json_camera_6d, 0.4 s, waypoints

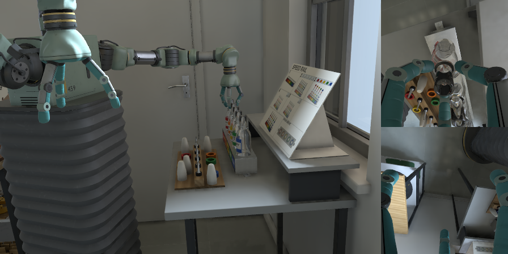R -237 -43 653, 7 96 27, 34 -27 90, 142, tips 0 -82 147, 71 41 147, -71 41 147. L 197 -109 1557, 7 96 26, 96 -13 23, 38, tips 0 27 147, 23 -13 147, -24 -14 147. Base. Camera 516, -7 -96 -27
{"right": {"position": [-0.237, -0.043, 0.653], "rotation": [-0.937, -0.029, 0.347, 0.342, -0.275, 0.899], "gripper": 0.142, "thumb": [0.000, -0.082, 0.147], "index": [0.071, 0.041, 0.147], "middle": [-0.071, 0.041, 0.147]}, "left": {"position": [0.197, -0.109, 1.557], "rotation": [-0.253, -0.235, 0.938, 0.965, -0.132, 0.227], "gripper": 0.038, "thumb": [0.000, 0.027, 0.147], "index": [0.023, -0.013, 0.147], "middle": [-0.024, -0.014, 0.147]}, "base": [0.000, 0.000, 0.000]}

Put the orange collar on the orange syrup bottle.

{"right": {"position": [-0.237, -0.043, 0.653], "rotation": [-0.937, -0.028, 0.348, 0.342, -0.275, 0.899], "gripper": 0.142, "thumb": [0.000, -0.082, 0.147], "index": [0.071, 0.041, 0.147], "middle": [-0.071, 0.041, 0.147]}, "left": {"position": [0.185, -0.149, 1.529], "rotation": [-0.222, -0.238, 0.945, 0.973, -0.122, 0.198], "gripper": 0.054, "thumb": [0.000, 0.036, 0.147], "index": [0.030, -0.017, 0.147], "middle": [-0.031, -0.018, 0.147]}, "base": [0.000, 0.000, 0.000]}
